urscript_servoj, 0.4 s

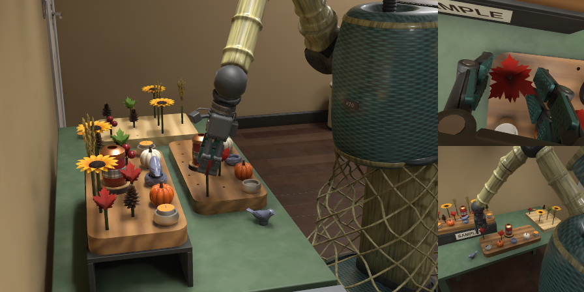R joints 143 -8 20 104 -33 -34 82, 748 -23 139, 21 -16 -96, -57 -82 1, 57. Torso joints 555. Camera 1636 1154 746, -58 -73 -35, -78 62 0
servoj([2.5028, -0.1455, 0.3457, 1.8206, -0.5777, -0.6017, 1.4321])
rq_move(125)
set_torso([0.555])

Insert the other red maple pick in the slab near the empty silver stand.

servoj([2.4962, -0.1504, 0.3423, 1.8204, -0.5776, -0.5926, 1.4344])
rq_move(147)
